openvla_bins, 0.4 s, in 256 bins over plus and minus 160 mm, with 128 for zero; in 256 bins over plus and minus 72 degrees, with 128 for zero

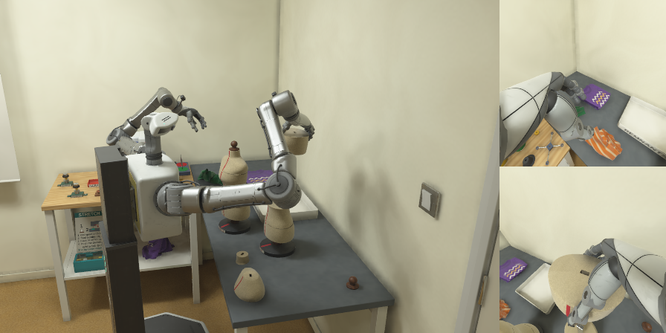R 177 -129 1771, -22 62 75, 93 -10 36, 104, tips 8 -18 129, 25 118 132, 7 114 135, -11 112 131. L -262 -206 2283, 52 85 8, -37 31 -88, 59, tips 12 -13 134, 25 -89 136, 7 -88 135, -11 -43 71. Base. Camera 985, 0 -94 -34

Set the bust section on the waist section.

88 147 111 128 129 128 251 128 128 128 128 128 128 128 128 128 128 128 128 128 128 128 128 128 128 146 128 128 128 128 128 128 128 128 128 128 128 128 128 128 128
